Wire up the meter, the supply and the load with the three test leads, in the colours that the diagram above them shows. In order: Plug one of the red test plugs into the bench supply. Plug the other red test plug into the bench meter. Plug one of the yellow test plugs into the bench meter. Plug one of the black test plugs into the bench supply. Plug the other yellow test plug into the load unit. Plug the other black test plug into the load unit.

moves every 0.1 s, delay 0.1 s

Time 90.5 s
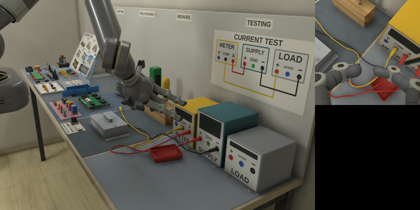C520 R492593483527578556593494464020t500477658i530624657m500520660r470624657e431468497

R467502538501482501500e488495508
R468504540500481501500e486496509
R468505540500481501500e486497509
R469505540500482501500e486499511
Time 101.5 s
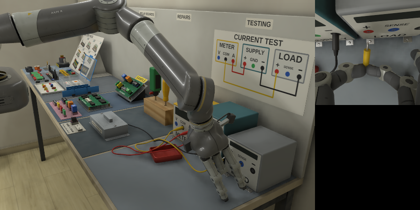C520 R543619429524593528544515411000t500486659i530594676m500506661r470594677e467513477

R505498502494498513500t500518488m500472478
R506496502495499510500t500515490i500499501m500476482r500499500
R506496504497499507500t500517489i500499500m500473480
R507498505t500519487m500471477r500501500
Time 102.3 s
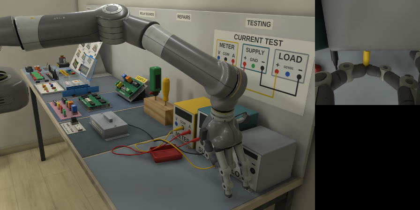C520 R547618431504598519543516411000t500486659i530592677m500506662r470592677e469521475

Ri500501500r500501500
Ri500503499r500503499
hold
R501499500
R501497499t500512493i500502499m500481487r500502499
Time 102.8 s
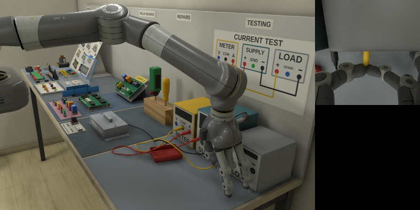C520 R547618431504598519543516411000t500486659i530592677m500506662r470592677e469521475

R501495498t500514491m500478484
R502493498t500516490m500475482
R503491497t500517488m500473479
R504491497t500519486m500470476
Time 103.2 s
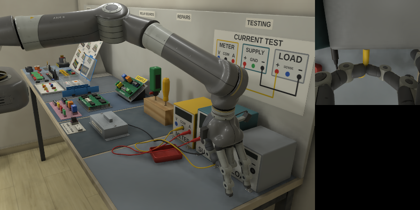C520 R547617430504598519543516411000t500486659i530594676m500506662r470594676e469520474

R505492499t500521486m500469475
R506494501t500521485
R508496503
R510498505e501506498
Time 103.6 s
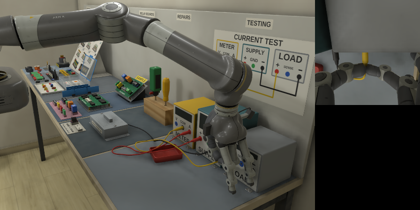C520 R549614430503598519543516411000t500485660i530594676m500506662r470594676e469519472

R510498506
R510497506
R510497507
hold
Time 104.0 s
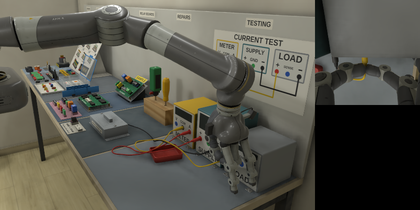C520 R550615430503598519543516411000t500485660i530594676m500505662r470594676e469522471

hold
R509497506
R507498505
R504498503
R501498502501500499500
R500498501
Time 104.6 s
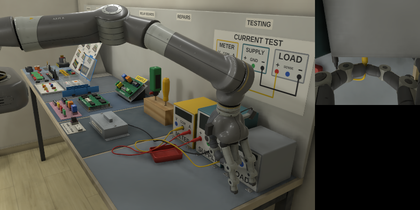C520 R550615430503598519543515411000t500485660i530594676m500505662r470594676e469521472

R499498500i500501500m500470475r500501500
Rt500516488i500508496m500479482r500508496
Rt500505495i500517491m500496493r500520489
Rt500497497i500525484m500509497r500522487
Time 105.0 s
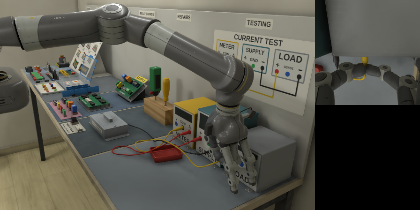C520 R550615431503598519543516411000t500485660i530596675m500505662r470596675e469520472

R500498499t500495498m500511498r500520486
Ri500513490m500511500r500513490
Ri500507494m500505501
Rt500499500i500504497
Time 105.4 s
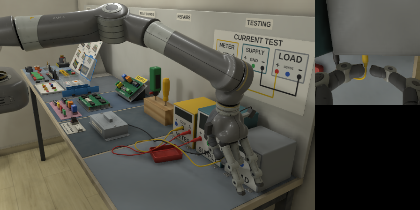C520 R550614430504598519543516411011t500482658i530621660m500516659r470622660e469520472

R499500501
R495497500500499499500m500499500
R490492501501497498500m500501500
R482485504502495495500m500501500
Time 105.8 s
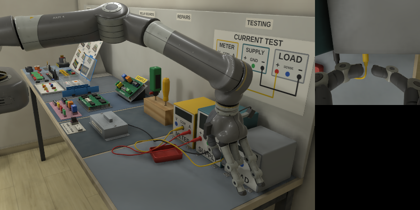C520 R549614430505598519544516412013t500481658i530625657m500517660r470625657e469519473

R475481509503492493500
R467479516504489491500e482462525
R462479522505487490500e479460524
R462482528506486491500
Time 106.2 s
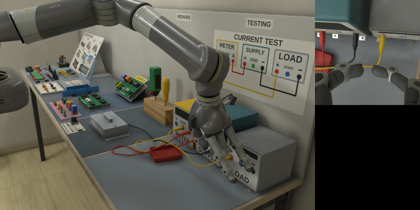C520 R538606434513596525556514418014t500481658i530625657m500518660r470625657e463505482

R463485532507486491500
R465487535508486491500
R465489536508486492500t500498500m500501500e479468504
R466490537509486492500e482473501
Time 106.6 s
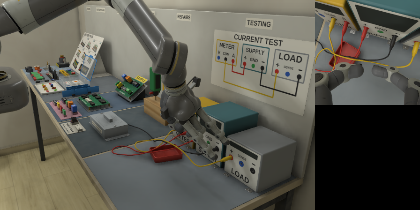C520 R522599449522590538574510433014t500481658i530625657m500518660r470625657e453486488

R468492538510486493500
R469493539509485494500
R469494539508485495500
R469495540506485496500e486485501
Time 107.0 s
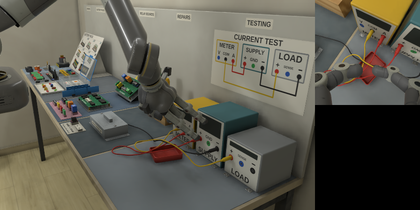C520 R507595466522581554587508452017t500479658i530625657m500519660r470625657e444475488

R469496540504484498500e485488506
R469498541502484499500e483488509
R470498541501485499500e481489511
R470499541500484499500e481490513
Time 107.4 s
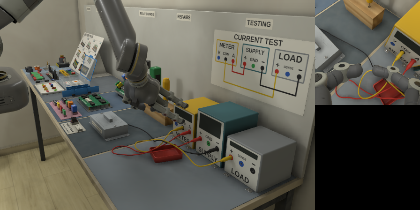C520 R493593484513577563596505474017t500479658i530625657m500519660r470625657e437468490

R470500541500484499500e481492513
R471502541500485499500
R471503541500485499500
R471504542500484498500
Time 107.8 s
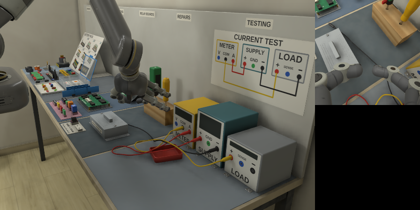C520 R479593503499577564600503498017t500479658i530625657m500519660r470625657e428464496

R471505542500484498500e483499516
R471508542500485499500e485503518
R472510541501485499500e487505517
R472513540501485498500e490508517
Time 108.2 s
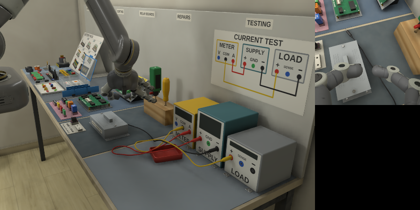C520 R465596522486578562598500522017t500479658i530625657m500519660r470625657e420464503

R473516539501485498500e492511519
R475522537501485499500e497517521
R479527533501485499500e501521521
R483529526501487498500e503523519
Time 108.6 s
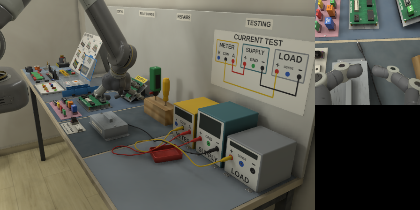C520 R453604539473577558590498545017t500479658i530625657m500519660r470625657e417469511

R487527519501489498500e504522516
R492520511500492499500
R497513504500496499500
R499507501
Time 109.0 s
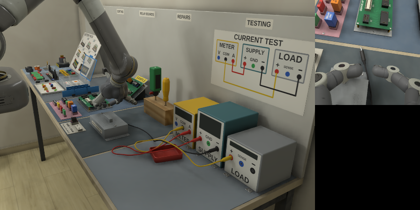C520 R447615548465578553580496560017t500479658i530625657m500519660r470625657e418478519

hold
R500499500500500500500
hold
hold
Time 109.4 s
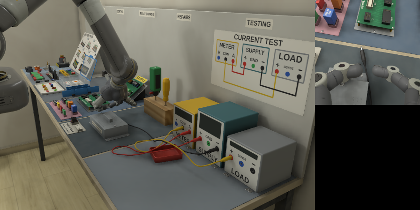C520 R447617549465578552579495561017t500479658i530625657m500519660r470625657e419479519

R500501500498501498500t500499500m500501500
R499503501495502497500
R497505502492503494500
R496507503489504492500
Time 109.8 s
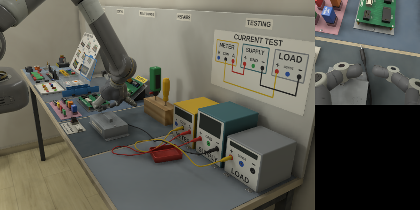C520 R447618549467580550580495560018t500478658i530625657m500519660r470625657e416479521

R496508503487505490500
R496510503486505490500e454502519
R496510504485506490500
R496510505486505491500
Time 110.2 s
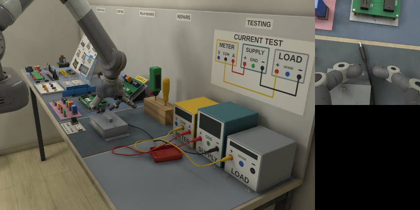C520 R445622549482592536584495555018t500478658i530625657m500520660r470625657e400478527

R496510504489504493500
R498510502492503494500
R499510502
R499510502498500499500
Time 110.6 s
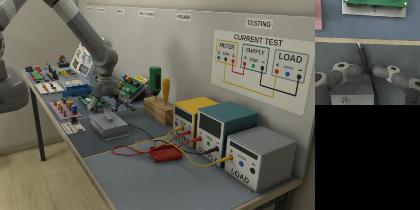C520 R444626551494598520587495550018t500478658i530625657m500520660r470625657e385483533

R499508501
R499505500
hold
R500502500
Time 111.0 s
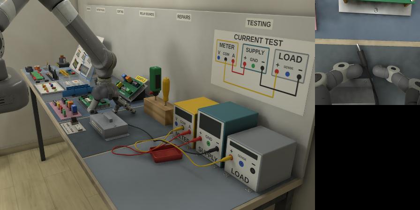C520 R444629551494598518587495550018t500479657i530625657m500520660r470625657e385485535

Rt500503501m500496500
Rt500504501m500495500
Rm500495500
Rt500504501m500495500
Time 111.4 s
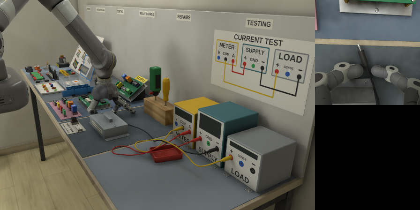C520 R443629551494598518587496550013t500480657i530625657m500516660r470625657e384485535

Rm500495500
Rt500503501m500495500
Rt500504500m500495500
Rm500498500
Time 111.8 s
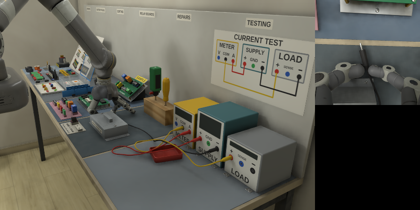C520 R443629551494598518587496550006t500482658i530625657m500511660r470625657e384485535

Rt500506497i500498502m500490494r500498502
Rt500509495i500495504m500484490r500495504
Rt500509495i500493506r500493506
Rt500509495i500494505m500485491r500494505
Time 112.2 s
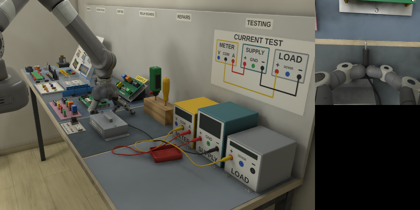C520 R444630551494598518587496550000t500485656i530621660m500507658r470621660e384486535

Rt500510496i500492506m500485491r500492506
Rt500511495m500484490
Ri500495504m500483489r500492506
Rt500512494i500495503m500481488r500492506
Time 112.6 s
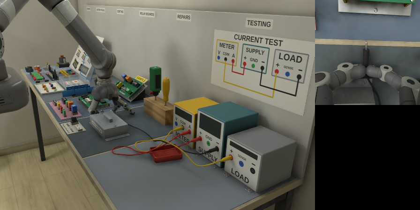C520 R444629551495598519587495550000t500485657i530613666m500507659r470618662e384485535

hold
R500500499t500513493i500499501m500480487
R500496499i500496502m500479486r500492506
R501488497t500514492i500496502m500478485
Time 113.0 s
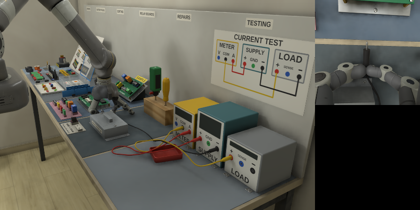C520 R444629551495598519586494550000t500486657i530610669m500507660r470616664e384485535

R503479494501501501500t500515491i500499501m500477484r500493505
R508471488502502501500t500514492i500495503m500478485r500495503
R513467481502503502500t500510494m500483489r500495503e507476483
R519468474505505503500t500510495i500498501m500484490r500495503e516476480
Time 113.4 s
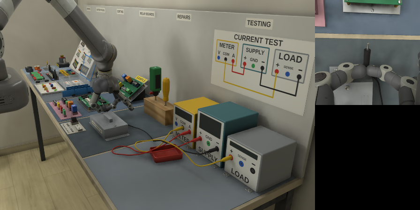C520 R446618548495598521588494548000t500486658i530604672m500507660r470607671e385478530

R522471467507507504500t500512493i500498501m500481487r500495503e528476476
R526476462510510505500t500514492i500498501m500479485e537479474
R528481460512512505500t500515490m500476482e543485473
R529486459512512505500t500517489i500498501m500473480r500498501e545491473
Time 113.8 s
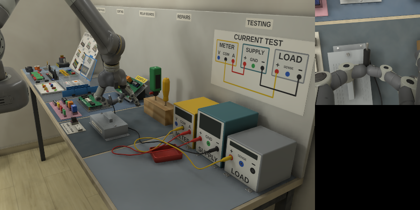C520 R457606533493594534593494535000t500487658i530601674m500507661r470602673e395467520

R529488458513512504500t500518488i500498501m500471478e546496473
R529491458513513503500
R530493458512513503500t500519487m500471477r500499500
R529494458511512502500i500499500
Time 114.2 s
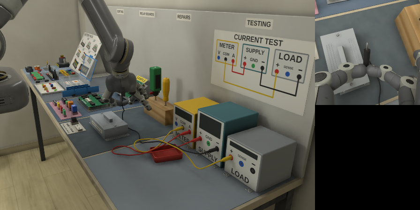C520 R470601515497585553599494515000t500487658i530599675m500507661r470601674e415465508

R529495458509512501500t500518488i500498500m500472479r500498501
R530497458506513500500t500515490i500498501m500476483r500496502e531509478
R529498459504513500500t500512492i500495502m500481487r500495502e525510483
R529499460502513500500t500510494i500495502m500484490
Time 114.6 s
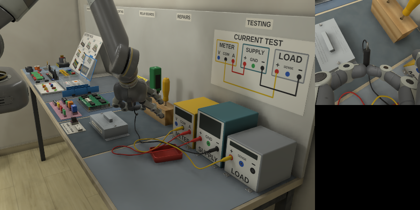C520 R483599496507578563600495495000t500487658i530597676m500507661r470597676e432467495

R530499460501513500500i500497501
R529500459500513500500t500511494m500483489r500499500
R529501459500513499500t500510494i500501500m500484490
R529502460501513499500t500512493i500501499m500482488e519513486
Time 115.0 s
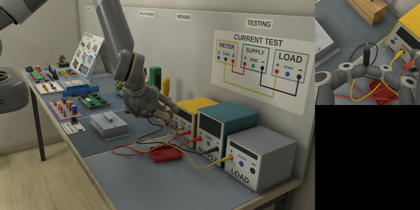C520 R496599478519577561597495476000t500486659i530593677m500507661r470594677e441471487

R530503460501513500500t500510494m500484490e520515487
R530503460500513499500m500483489e518515485
R530504460500513499500i500501500r500501500e517515485
R529505460501513499500t500513492m500480486e517517484
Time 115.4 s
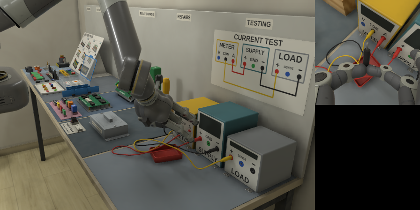C520 R510600459531576557590495457000t500486659i530594676m500507661r470594677e450478480

R530506461501513499500t500511494i500499501m500483489r500499500e517518484
R530507461500513499500t500513492i500499500m500480486r500499500e516520486
R531507461500513498500t500514491m500477484
R531508462501513498500t500516489i500501500m500475481r500501500
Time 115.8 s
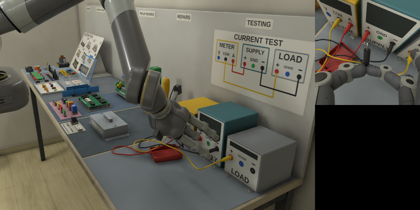C520 R524603441542575551580496440000t500487659i530593677m500507661r470593677e458486473

R531509462501514499500t500518488m500472479
R531511463500514499500t500519486m500470476e513525489
R532513465500513498500e512527490
R532517468500513498500
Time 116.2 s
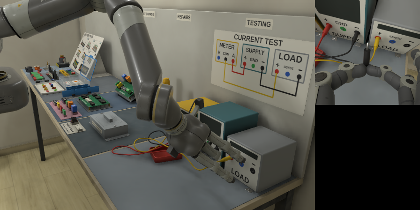C520 R538608424552573543567496426000t500487659i530595677m500507661r470594676e464496465

R532519471500513498500
R528520477499512499500
R523519484499511499500
R516515491499508499500
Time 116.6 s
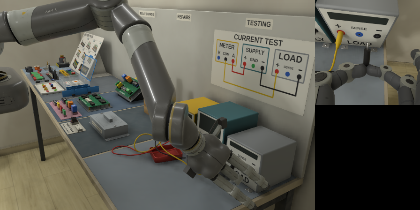C520 R552616412560573534552496415000t500487659i530595677m500507661r470594677e469508459

R510511496498505500500
R505505499
Rt500518487i500499500m500472478
Rt500515490i500497501m500476483r500497501
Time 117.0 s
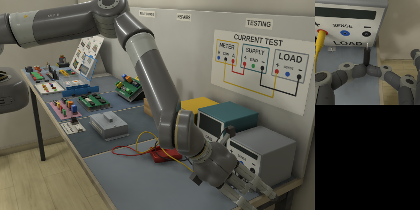C520 R556620410562573529547495412000t500487659i530595677m500507661r470594677e470514459

Rt500512493i500496502m500481488r500495502
Rt500510494i500497501m500484490r500497501
R499500501499500502500i500500499r500500499
R499500500498500505500i500502499r500502499
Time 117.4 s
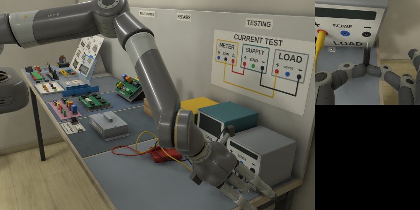C520 R555620410562573528547495412000t500487659i530590678m500507662r470591678e470513460

R500500501495501509500
R499500501493501513500e499504516
R499499500492501514500t500511493i500501499m500482488r500502500
R499500500492501514500t500513492i500501499m500480486
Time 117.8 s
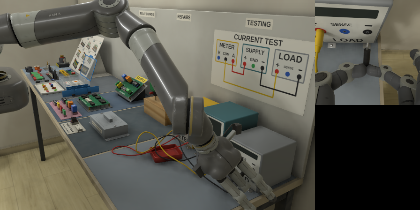C520 R555620410550584522547495412000t500487659i530593677m500507662r470593677e470514464

R500500501492501515500t500515491m500477484
R501499501492501515500t500516489m500475481
R502497502492500514500t500518488i500501500m500472479
R504496503492500514500t500520486m500470476
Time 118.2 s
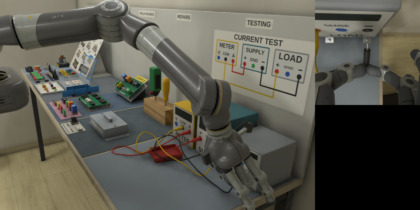C520 R554620410530595510547495412000t500487659i530594676m500507661r470595677e470518468

R505496504493501512500
R506497504495501509500
R506497504498500505500
R506498503t500518487i500499500m500471478
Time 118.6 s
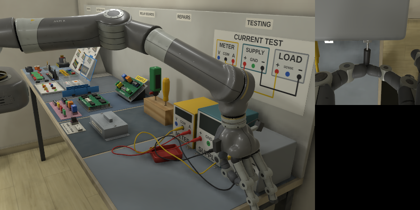C520 R556619411514599501547495412000t500487659i530595676m500507662r470595677e471524468

R505499503500500500500t500515490i500496502m500476483r500498501
R503499502t500512492i500494502m500481487r500496501
Rt500510493i500497501m500483489r500498501
Rt500512492i500501500m500481487r500499500
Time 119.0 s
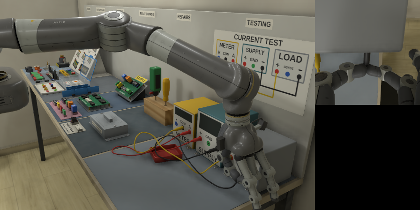C520 R558618412513599501547495412000t500487659i530590678m500507662r470592678e471525466

Rt500514491i500503499m500478485r500502499
Rt500516489i500503499m500475482
Rt500518487m500472478r500502499
R501498500t500520486i500502499m500470476
R501496500
R501493500
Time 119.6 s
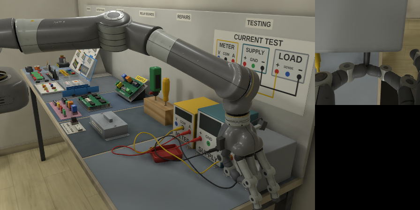C520 R558618412513599501547495412000t500487659i530594677m500507662r470594677e471525466

R501491500t500519486e500499501
R502489500t500517488i500501500m500473479r500502499
R503490502t500518487i500502499m500472479r500503499
R506490503
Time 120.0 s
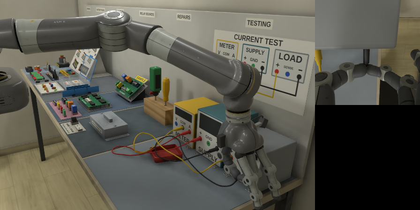C520 R558616412512599501547495412000t500487660i530595676m500507662r470594676e471525467

R508493505t500519486i500502499m500471477
R510496506
R511497508t500520485i500501500m500469476
R511497509t500521485i500499500m500469475r500499500
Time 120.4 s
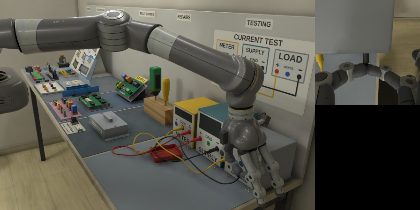C520 R560614412512599500546495412000t500486660i530597675m500507662r470597676e471525465

R511497510
R509497508
Rt500522484i500499501m500469475r500499500
hold
